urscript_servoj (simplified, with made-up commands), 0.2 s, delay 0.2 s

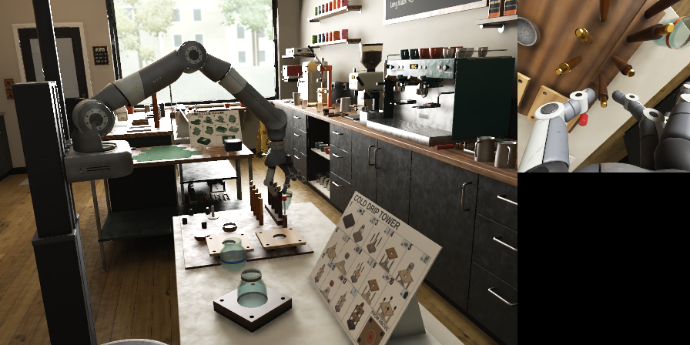R joints -9 57 -9 79 -1 51 -44, 718 39 926, 4 2 -100, 90 44 4, 30, tips 0 -28 176, 30 125 157, 0 25 178, -30 121 160. Torso joints 885. Base. Camera 119 -1527 1427, 30 92 -25, 95 -32 -4
servoj([-0.1520, 0.9873, -0.1556, 1.3766, -0.0191, 0.8825, -0.7691])
rq_move(205)
set_thumb([0.000, -0.028, 0.176])
set_index([0.030, 0.125, 0.157])
set_middle([0.000, 0.025, 0.178])
set_ring([-0.030, 0.121, 0.160])
set_torso([0.885])
set_base([0.000, 0.000, 0.0000])

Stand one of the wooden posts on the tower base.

servoj([-0.1504, 0.9932, -0.1534, 1.3778, -0.0155, 0.8712, -0.7670])
rq_move(229)
set_thumb([0.000, -0.020, 0.176])
set_middle([0.000, 0.018, 0.178])
set_ring([-0.030, 0.126, 0.156])
set_base([0.000, 0.000, -0.0002])
